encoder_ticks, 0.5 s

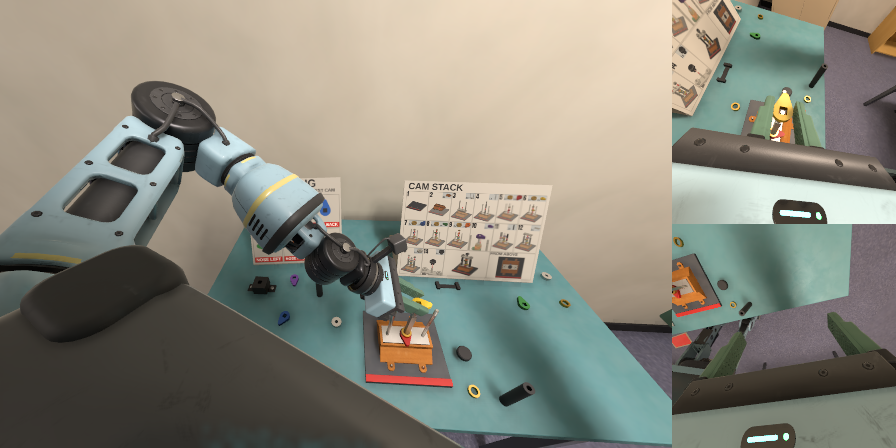R joints 128 57 -109 99 -74 93 15, 446 -344 316, 1 1 -100, 42 -91 -1, 109. L joints 119 32 -133 130 1 -22 -81, 378 4 193, 34 -75 -56, -91 -42 0, 26. Torso joints 514. Base. Camera 91 39 598, 68 35 -65, 46 -89 0
3500,2702,806,3172,1210,3103,2215,109,3397,2418,540,3523,2054,1794,1124,26,514,0,0,2048

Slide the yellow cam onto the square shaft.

3500,2702,806,3172,1210,3103,2214,109,3314,2417,548,3492,2001,1778,1114,21,514,0,0,2048
